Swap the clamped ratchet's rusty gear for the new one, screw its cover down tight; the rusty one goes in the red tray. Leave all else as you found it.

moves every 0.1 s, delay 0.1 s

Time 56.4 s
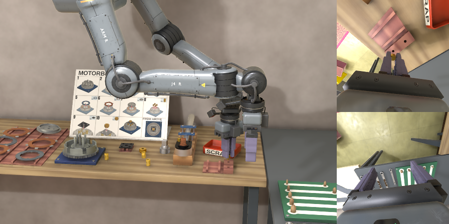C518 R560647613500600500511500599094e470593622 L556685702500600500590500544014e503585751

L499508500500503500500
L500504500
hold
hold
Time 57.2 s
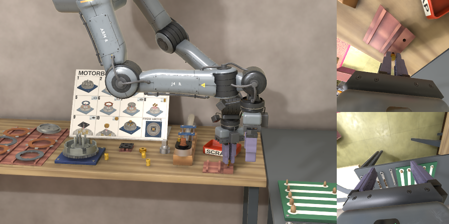C518 R560647613500600500511500599094e470593622 L557691702500600500594500534014e505583747

L500506499
L500506499
L500506500
hold
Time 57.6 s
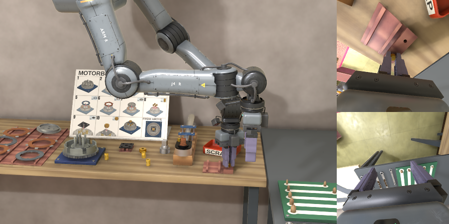C518 R560647613500600500511500599094e470593622 L557693702500600500594500534014e506583745

hold
hold
hold
L500501500500500500511
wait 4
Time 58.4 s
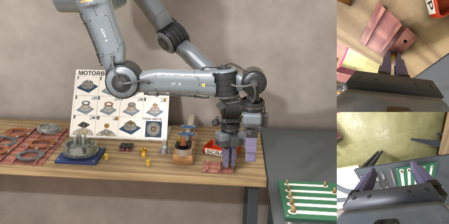C518 R560647613500600500511500599094e470593622 L557694702500600500594500534024e506583745

hold
hold
hold
L500494500
L500488500500503500500
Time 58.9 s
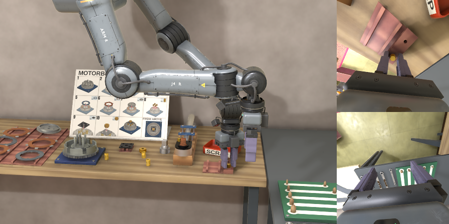C518 R560647613500600500511500599094e470593622 L557693701500600500594500534025e505583745

L499482502500520500500
L498478502500538500500
L495477505500548500500
L490478508500552500500
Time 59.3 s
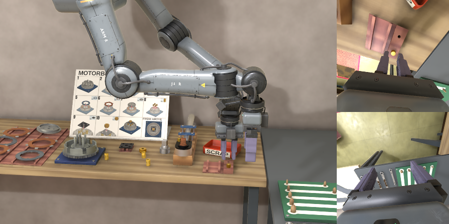C518 R560647613500600500511500599094e470593622 L556685702500600500600500494025e507582751

L485482512500553500500
L481486514500554500500
L479491515500554501500
L479495515500553501500
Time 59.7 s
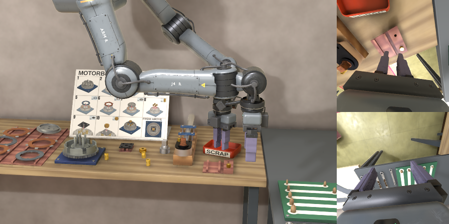C518 R560647613500600500511500599094e470593622 L547677708500600500554500416025e511576767

L479496515500553500500
L478496516500553500500
L478497517500554500500
L479497516500554500500
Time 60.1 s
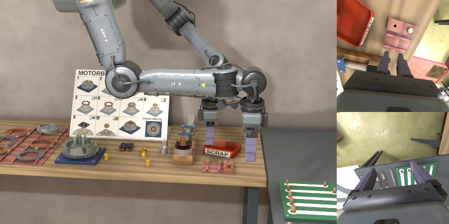C518 R560647613500600500511500599094e470593622 L537675715500600500475500403025e513570777

L478497516500553500500
L478496516500553500500
L478496517500554500500
L479497516500554500500
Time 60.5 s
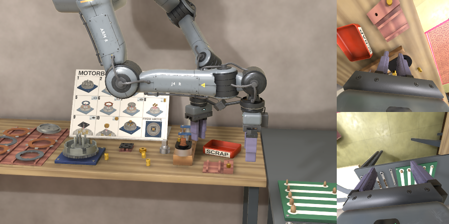C518 R560647613500600500511500599094e470593622 L529674722500600500417500445025e515565783

L479497516500554500500
L478497516500554500500
L478498516500553501500
L479500515500551501500
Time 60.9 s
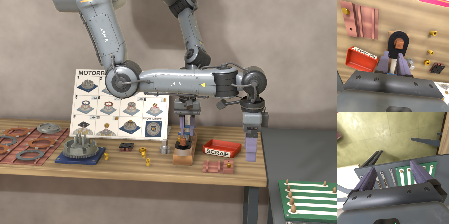C518 R560647613500600500511500599094e470593622 L519672729500600500403500525025e517558789

L486504510500540500500
L493508506500528500500
L497510502500523500500e507498492
L497510501500521500500e519491479
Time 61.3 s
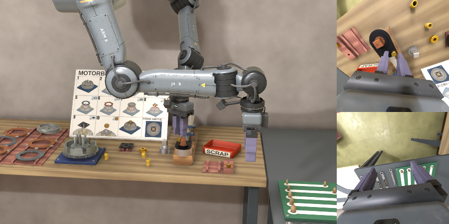C518 R560647613500600500511500599094e470593622 L513675733500600500435500576025e519554789

L498512501500513500500e519491477
L501512501e509498485
L499508501e503502493
hold
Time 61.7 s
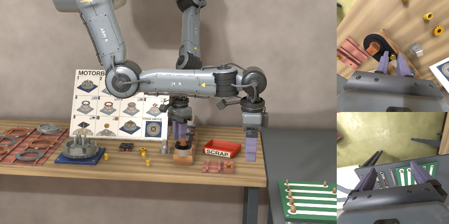C518 R560647613500600500511500599094e470593622 L513680733500600500444500583025e525552782

hold
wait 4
L499501501
hold
hold
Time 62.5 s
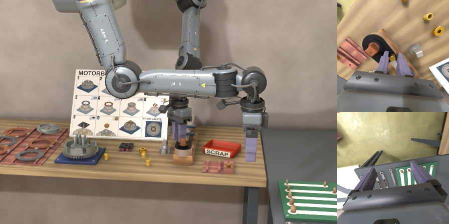C518 R560647613500600500511500599094e470594622 L512680734500600500444500583025e525553782

hold
L500499499500500500475
hold
L500500500
hold
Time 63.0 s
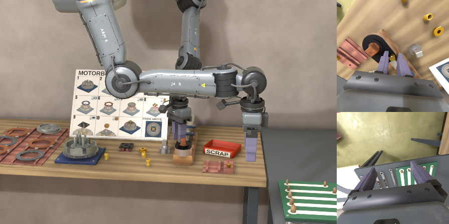C518 R560647613500600500511500599094e470594622 L512680733500600500444500583015e525552782

hold
hold
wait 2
L500500501500477500500
L500500501500454500500
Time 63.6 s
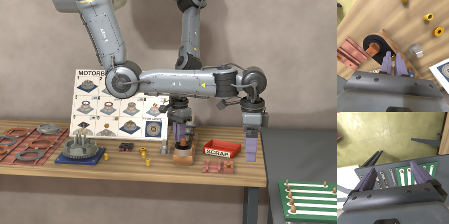C518 R560647612500600500511500599094e470594622 L512680733500600500440500580014e525552782

L500500501500447500500
L499500501500446500500
L499500501500446500500
L499500502500446501500
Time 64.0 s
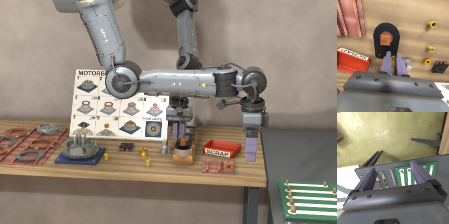C518 R560647612500600500511500599094e470594622 L513680733500600500400500500014e516559790

L499500502500446501500
L498500502500446500500
L498500501500446501500
L498500501500446501500
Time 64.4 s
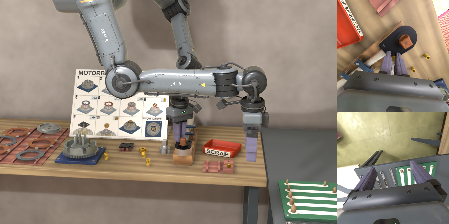C518 R560647613500600500511500599094e470593622 L513680733500600500432500426014e508563794

L498500501500447501500
L498500501500447501500
L498500501500446501500
L497500500500446501500
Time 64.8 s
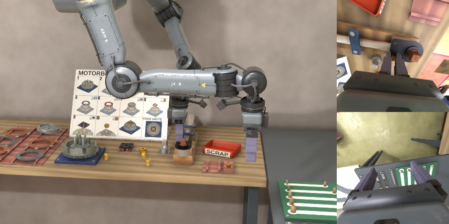C518 R560647613500600500511500599094e470593622 L513680733501600500498500400014e502567796

L498500500500446501500e485508502
L498500500500446501500
L498500499499446501500
L498500499499447501500
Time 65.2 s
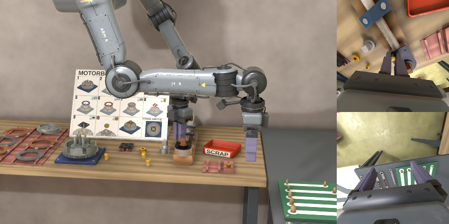C518 R560647613500600500511500599094e470593622 L513680734500600500573500431014e495571797

L498500499500447500500
L499500499500446500500
L499500499499446500500
L499500499499446500500e482509498
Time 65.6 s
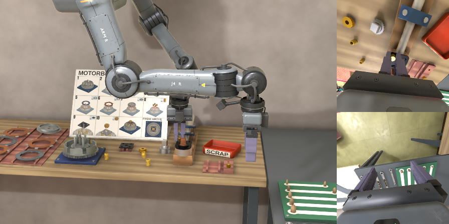C518 R560647613500600500511500599094e470593622 L513680734500600500600500507014e486575797

L499500499500446500500
L500500499500447501500
L500500499499447500500
L500500499499447500500
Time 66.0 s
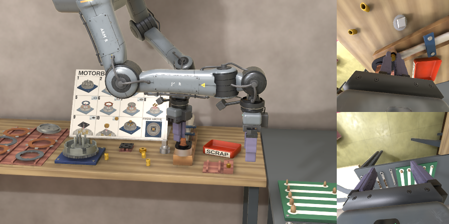C518 R560647613500600500511500599094e470593622 L512680733500600500554500584014e474581795

L501500499500446500500
L501500499500446500500e475511489
L501500500500446500500
L501500500500447500500
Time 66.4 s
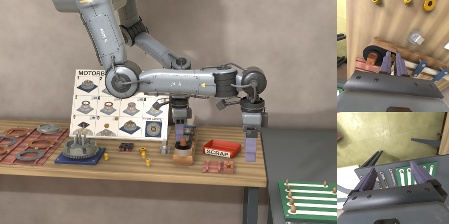C518 R560647613500600500511500599094e470593622 L512680733500600500483500599014e466585791

L501500500500447500500
L501500501500446500500
L501500501500447500500e470508477
L500500501500447500500
